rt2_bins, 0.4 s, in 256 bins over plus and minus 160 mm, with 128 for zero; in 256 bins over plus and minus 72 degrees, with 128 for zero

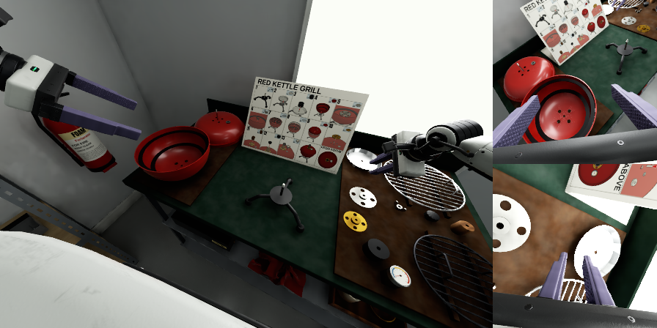R 692 -281 60, 47 6 -88, 87 12 47, 28. L 394 411 293, 56 -48 -68, -69 -72 -6, 128. Base. Camera 146 27 501, 66 23 -72, 33 -94 0

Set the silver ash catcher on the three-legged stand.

0 128 128 128 128 128 128 199 140 100 112 132 135 124 0 128 128 128
